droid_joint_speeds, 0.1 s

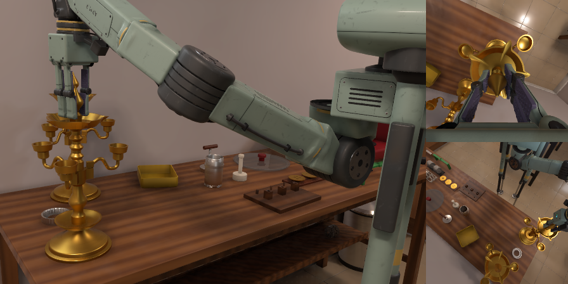R joints -66 112 70 72 74 115 167, 708 251 318, 0 0 -100, -1 100 0, 29. Torso joints 598. Base. Camera 42 813 467, 49 -84 -24, -85 -52 6

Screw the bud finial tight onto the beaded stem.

[0.00, 0.00, 0.00, 0.00, 0.00, 0.00, 0.00, 0.65, 0.000, 0.000, 0.000, 0.00]
